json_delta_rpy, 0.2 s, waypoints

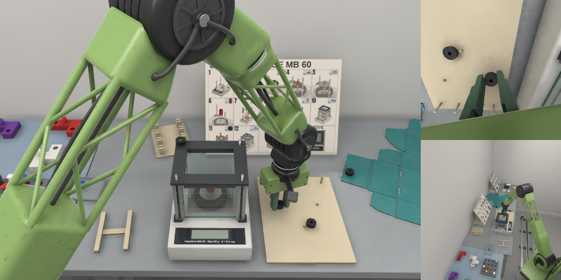R 781 -230 40, 0 0 -100, -78 63 0, 24. Base. Camera 141 -451 814, 64 44 -64, 56 -83 -1

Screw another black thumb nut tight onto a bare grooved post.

{"arm": {"position": {"x": -1.9, "y": 0.5, "z": 40.5}, "rotation": {"roll": 0.0, "pitch": 0.0, "yaw": 14.7}, "grip": 0.15}}
